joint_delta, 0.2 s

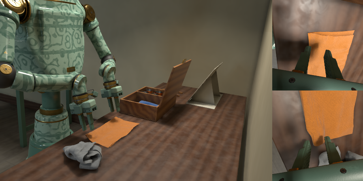R joints 34 34 -78 107 50 -92 7, 350 -125 54, 29 1 -96, 96 7 29, 30. L joints 19 27 -59 109 46 -103 -2, 345 113 65, 28 -1 -96, 95 -8 28, 29. Torso joints 482. Base. Camera 946 -898 516, -42 87 -28, 89 45 7

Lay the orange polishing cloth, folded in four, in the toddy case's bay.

R513525515529548491491504 L540488489485555483427503 B500500500
